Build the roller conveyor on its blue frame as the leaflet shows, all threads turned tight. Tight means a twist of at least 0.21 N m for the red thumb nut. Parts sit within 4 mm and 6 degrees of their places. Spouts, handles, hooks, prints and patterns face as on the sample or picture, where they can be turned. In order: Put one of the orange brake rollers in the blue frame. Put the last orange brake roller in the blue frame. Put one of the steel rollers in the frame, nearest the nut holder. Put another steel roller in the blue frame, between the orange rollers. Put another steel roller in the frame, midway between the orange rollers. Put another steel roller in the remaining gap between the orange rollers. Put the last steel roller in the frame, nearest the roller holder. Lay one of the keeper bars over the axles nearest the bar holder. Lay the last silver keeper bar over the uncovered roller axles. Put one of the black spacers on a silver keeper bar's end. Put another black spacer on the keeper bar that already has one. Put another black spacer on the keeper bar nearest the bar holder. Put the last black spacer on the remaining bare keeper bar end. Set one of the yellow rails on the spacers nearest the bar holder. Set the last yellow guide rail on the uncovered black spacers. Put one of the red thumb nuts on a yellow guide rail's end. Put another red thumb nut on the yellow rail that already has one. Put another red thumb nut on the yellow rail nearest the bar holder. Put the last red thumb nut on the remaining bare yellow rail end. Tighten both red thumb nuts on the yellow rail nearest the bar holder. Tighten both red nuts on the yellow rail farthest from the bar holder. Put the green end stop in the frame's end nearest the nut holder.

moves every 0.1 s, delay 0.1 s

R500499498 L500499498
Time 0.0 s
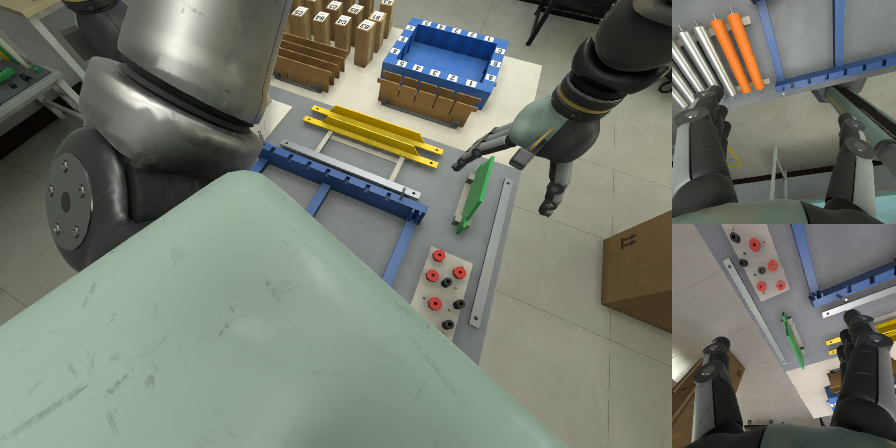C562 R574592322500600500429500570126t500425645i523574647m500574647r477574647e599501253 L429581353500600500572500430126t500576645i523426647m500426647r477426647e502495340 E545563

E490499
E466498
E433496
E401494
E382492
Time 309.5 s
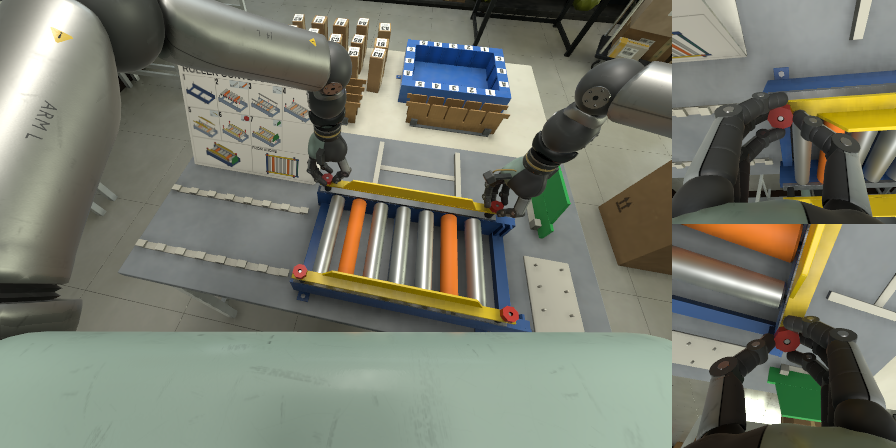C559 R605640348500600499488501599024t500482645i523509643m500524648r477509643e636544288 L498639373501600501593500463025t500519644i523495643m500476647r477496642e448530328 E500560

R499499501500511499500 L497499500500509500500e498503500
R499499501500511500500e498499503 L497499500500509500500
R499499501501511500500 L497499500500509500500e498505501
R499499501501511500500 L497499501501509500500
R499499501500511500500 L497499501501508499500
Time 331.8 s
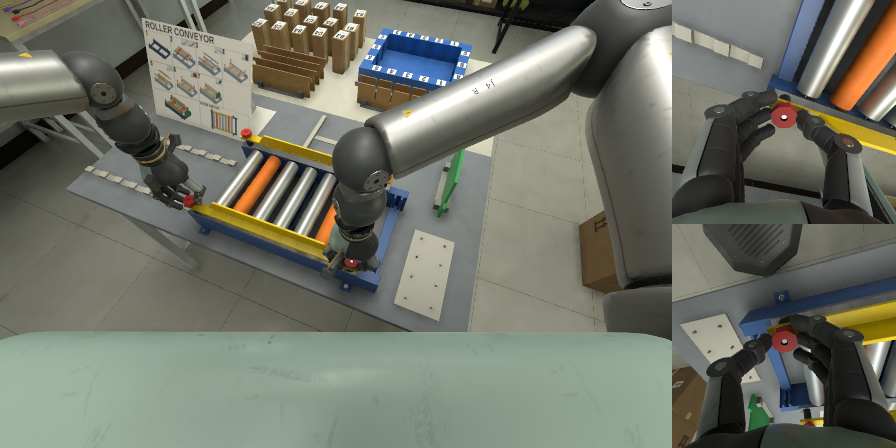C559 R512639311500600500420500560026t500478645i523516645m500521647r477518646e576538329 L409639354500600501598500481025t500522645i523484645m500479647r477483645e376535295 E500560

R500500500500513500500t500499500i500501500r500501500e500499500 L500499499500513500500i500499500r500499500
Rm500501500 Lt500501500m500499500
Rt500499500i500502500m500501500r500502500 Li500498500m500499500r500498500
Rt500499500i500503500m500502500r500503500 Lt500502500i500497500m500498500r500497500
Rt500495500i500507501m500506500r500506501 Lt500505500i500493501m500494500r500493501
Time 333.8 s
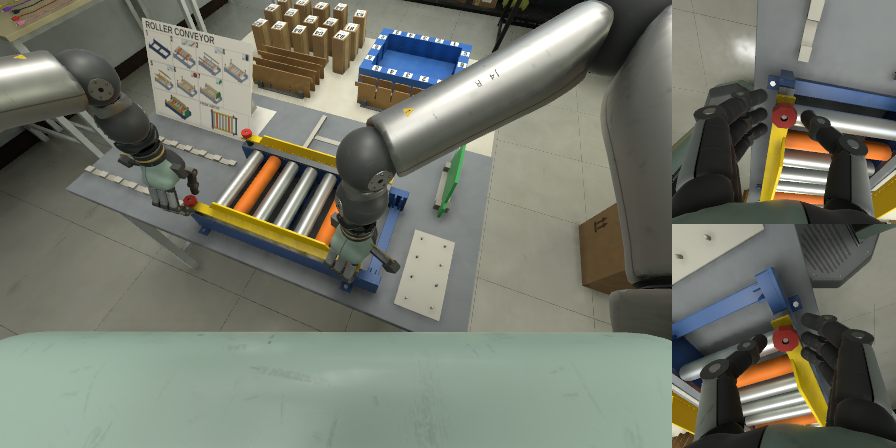C559 R513639312500600500443500418039t500471645i523528647m500528647r477527646e575530327 L409638353500600501514499599038t500529645i523473647m500473647r477473646e375542293 E500560

R501499499500442500500e495491499 L501498499501442500500e502499500
R500499499500442500500 L501499498500442500500
R501500500500441500500 L502499499500441500500e502500503
R501500500500442500500 L501500499500442500500
R501499500500442500500e494489497 L501498499500443500500e502497503
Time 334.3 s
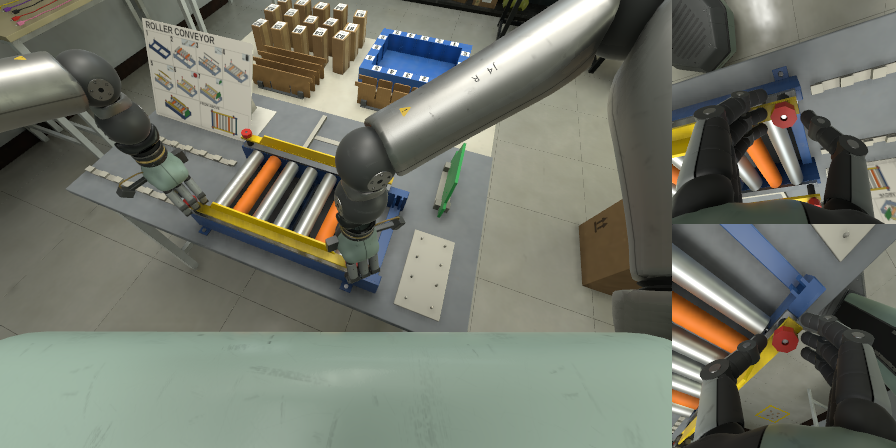C559 R513639312500600500549499413039t500471645i523528647m500528647r477527646e572526327 L409638353500600501417499556038t500529645i523473647m500473647r477473646e374542293 E500560

R500499499500442500500 L501499498500442500500
R500499498500442500500 L502498499501442501500e501502502
R500499498500442500500 L501499499500442500500
R501500499500442500500e494490497 L501499499500442500500e503496503
R501500499500442500500 L501499499500442500500
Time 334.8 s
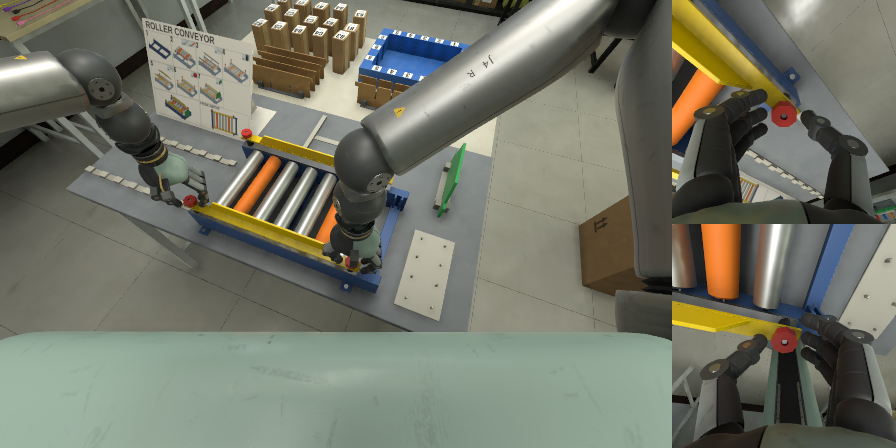C559 R512639312501600500600499504039t500471645i523528647m500528647r477527646e568520325 L409638353500600501412500452038t500529645i523473647m500473647r477473646e374543293 E500560

R500499499500442501500 L502498500501442500500
R501499499500442500500e494490496 L501499499500442500500e501501502
R501499498500441500500t500503500i500497500m500498500r500498500 L501499499500441500500t500497500i500502500m500502500r500502500e504493504
R501499498499442500500t500506500i500495500m500495500r500496500 L501498500501442501500t500495500i500505500m500505500r500505500
R501500498499448500500i500495500r500496500 L501499500501447501500t500495500
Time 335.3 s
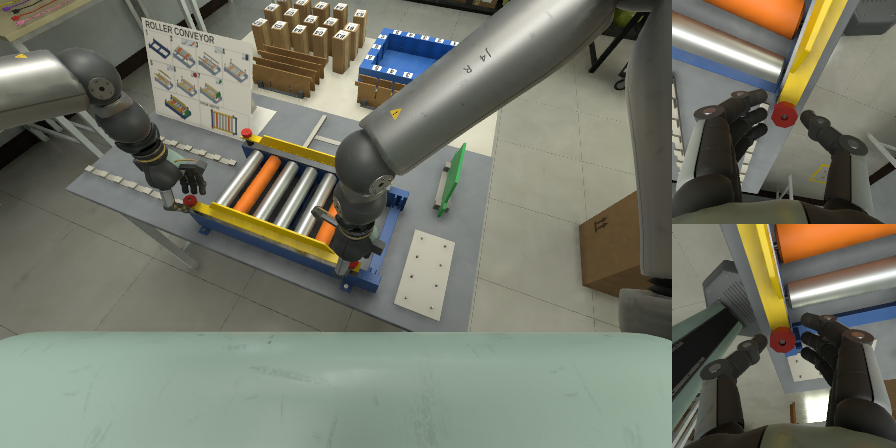C559 R513639312500600500541500591039t500471645i523527647m500527647r477527646e565514323 L410638353500600501503501400038t500528645i523473647m500473647r477473646e375541294 E500560

R501500499500464500500t500506500i500495500m500495500r500496500 L501500499500464500500t500495500i500505500m500505500r500505500
R501499499500487500500t500505500i500495500m500495500r500496500 L501499499500487500500t500495500i500505500m500505500r500505500
R501499500500517500500t500500499m500496500r500496500e501501501 L501499499500517500500t500497499i500501500m500501500r500501500
R501499500501541500500t500503499i500499500m500499500r500501500 L501499499500541500500t500491497i500503499m500503499r500502499
R501500500501553500500t500508497i500498499m500498499r500499499 L501499499500553500500t500486495i500505498m500506498r500505498e502493502
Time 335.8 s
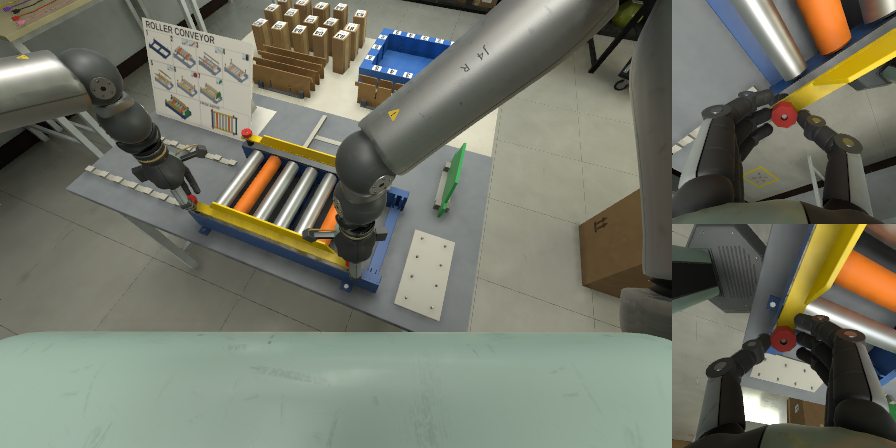C559 R513639312501600500501500600027t500476646i523520647m500521647r477521646e563513322 L410638353500600501544501410027t500523645i523480647m500478647r477480646e375543294 E500560

R501500500500557501500t500513496i500496498m500496498r500497499 L500499499500557500500t500487495i500504498r500504498
R500500500500558501500t500515495i500495498m500494498r500495499 L500498499500557500500t500488496i500504499m500509498r500505499
R501499501501558500500m500493498e506509502 L501498500500557500500e503493502
R502499502501558499500i500497499m500492498r500497499 L501498500500558500500t500490497r500502500
R502499501500559500500 L501498500500560500500t500491497
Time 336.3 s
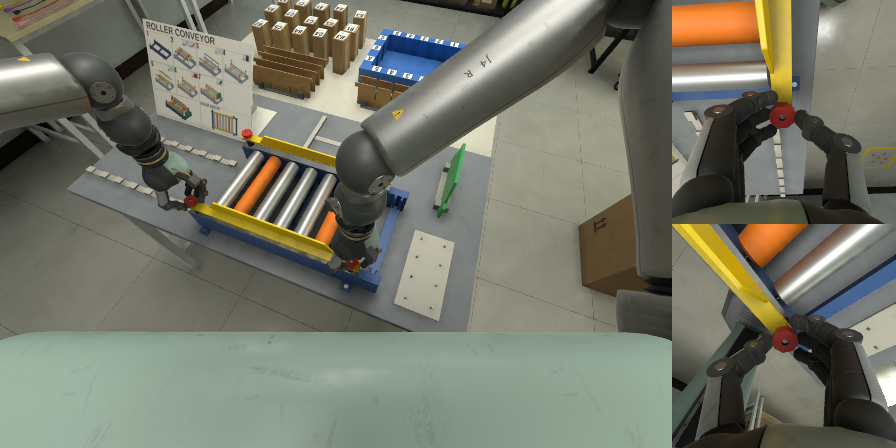C559 R512639312500600500587500549026t500479645i523515645m500522646r477518645e567518325 L409639353500600501444501417025t500520644i523485645m500477647r477485645e375540294 E500560

R503499501500558500500t500510497i500499500e508509503 L501499500499559500500t500492498i500499501r500499501e504493504
R503499501501558500500i500501501r500501501 L501498499499558501500t500494498m500508498r500498501
R503499500501558500500t500508498m500492498 L501498499500558500500m500507498
R503499499501559500500e506509503 L501499499500559500500t500495498i500499500m500506498r500498500
R503499499500559500500t500507498i500501500m500493498r500501500 L501499499500559500500i500499500m500507498
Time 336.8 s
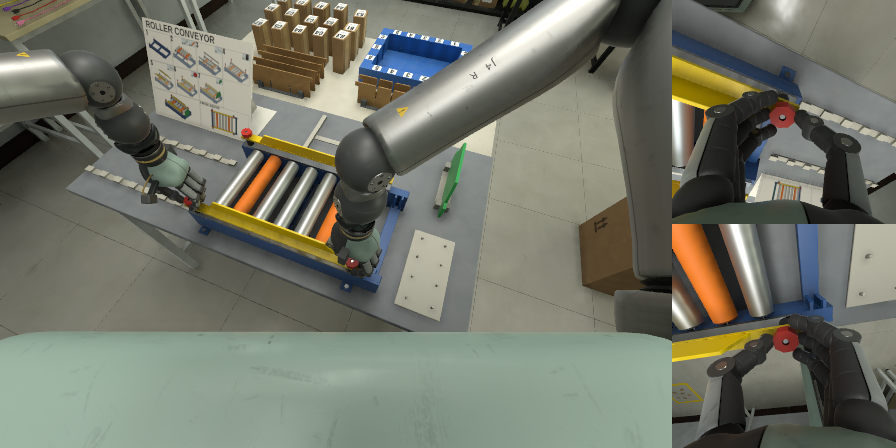C559 R513639312500600500583500444026t500480645i523514645m500523647r477517645e571524326 L409638353500600501401500513025t500521645i523484645m500477647r477485645e376536294 E500560

R502499499500558500500t500506498m500494499r500501500 L501499498500558500500t500496499
R502499499500558500500t500505498i500502500e505510502 L500498498500558500500t500495498
R502500498501559500500m500493498r500501500 L500498498500559501500t500494498e501504502
R501499498501558500500i500500501m500492498 L500499499500558501500t500493498m500507498
R501499498500558500500i500499500m500491498e504510502 L500499499500558500500t500492498i500501500m500508498r500501500
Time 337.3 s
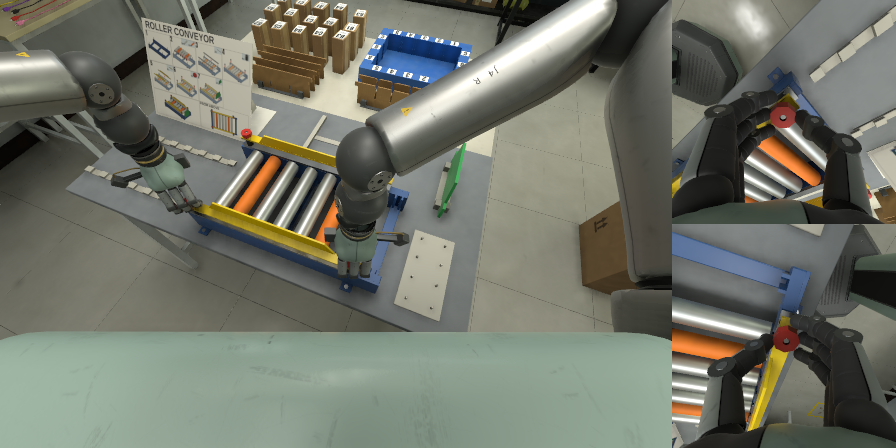C559 R513639312500600500487500401026t500480645i523516645m500523647r477518646e573529327 L409638353500600501468499595026t500521645i523483646m500478647r477483645e376535294 E500560

R500500498500558500500t500506498r500499500 L501499499500558500500e501502502
R500499498500559500500 L500499499500559500500
R500499498500559500500e503508501 L500499498499559500500t500493498
R500500499501558500500 L500499499500558501500t500494498i500499500m500507498e502502503
R499499499501558500500 L500499499500558500500m500506498r500499500
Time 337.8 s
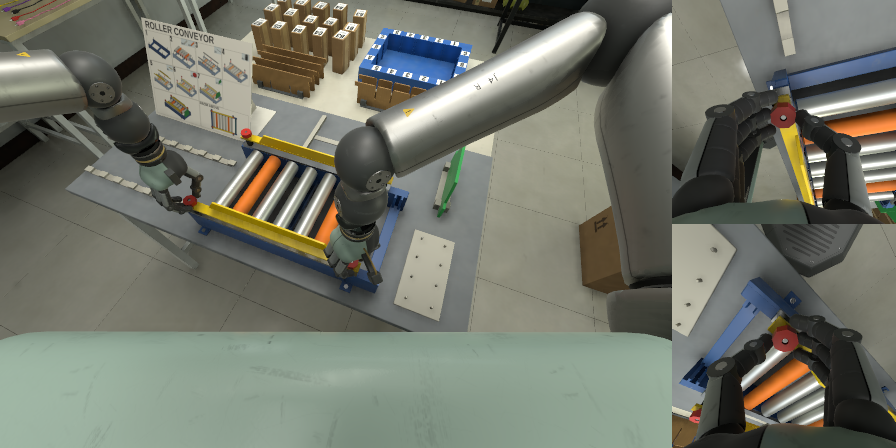C559 R513639311500600499405500468026t500479645i523515645m500522647r477518646e575534328 L409638353500600501571499571025t500521645i523484645m500478647r477484645e376535294 E500560

R499499500500558500500 L500499498500558500500t500495498
R499500500500558501500e504509501 L500499499500558500500t500494498
R499499500501553501500t500505499m500496499 L500499499500552500500t500496499m500504499
R500499500501536500500t500501500m500499500 L499499499500536500500t500499500m500501500
R500499500500519500500t500501500m500501500 L499499499500520500500t500501500m500499500
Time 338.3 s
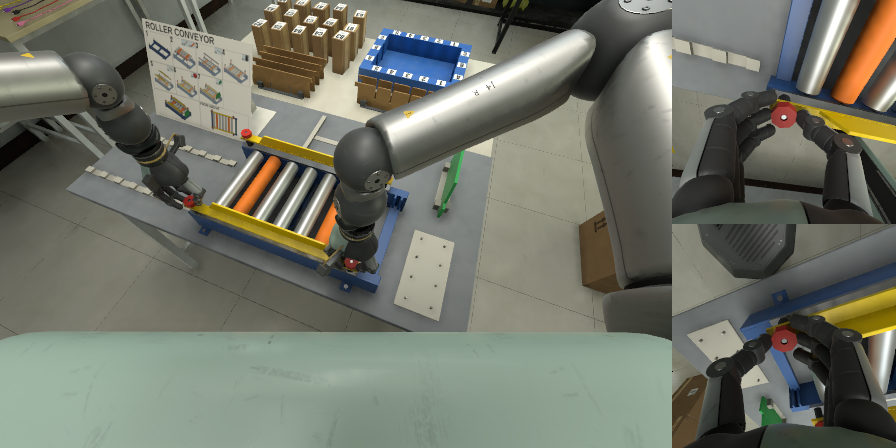C559 R512639311500600500426500568026t500478645i523515645m500521647r477518646e576539329 L409639354500600501596500472026t500522645i523483646m500479647r477483645e377534295 E500560

R500500500500508500500t500500499i500501500m500501500r500501500 L499499499500508501500i500499500
R500500500t500500499i500502500m500502500r500502500 Li500498500m500498500r500499500
Rt500500499m500502500 Lt500500499i500498500r500498500
Rt500497500i500504500m500504500r500505500 Lt500503500i500496500m500496500r500496500
Rt500495500i500509501m500505500r500507501 Lt500506500i500492501m500494500r500492501
